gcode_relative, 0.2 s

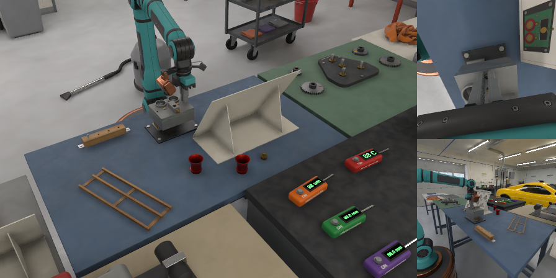R 511 116 129, 0 0 -100, 90 43 0, 8. Base. Camera 1912 -6 1030, -77 12 -62, 16 99 0

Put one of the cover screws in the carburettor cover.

G91 G1 X0.5 Y-0.1 Z-0.1 A0.0 B-0.2 C-23.8 S0.0
